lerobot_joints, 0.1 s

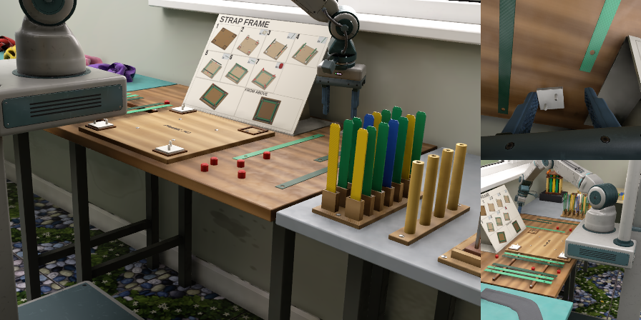R joints 26 65 -14 62 28 51 -70, 652 -346 69, 17 7 -98, -36 93 1, 60. Torso joints 525. Base. Camera -589 -1251 422, 67 68 -31, 72 -70 3
{"j1.pos": 26.2, "j2.pos": 65.0, "j3.pos": -14.0, "j4.pos": 62.2, "j5.pos": 27.9, "j6.pos": 50.6, "j7.pos": -70.2, "grip.pos": 55, "t1.pos": 525.3, "forward.pos": 0.0, "left.pos": 0.0, "turn_left.pos": 0.0}

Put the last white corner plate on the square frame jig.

{"j1.pos": 25.8, "j2.pos": 71.9, "j3.pos": -14.7, "j4.pos": 48.1, "j5.pos": 27.0, "j6.pos": 56.6, "j7.pos": -65.0, "grip.pos": 55, "t1.pos": 525.3, "forward.pos": 0.0, "left.pos": 0.0, "turn_left.pos": 0.0}
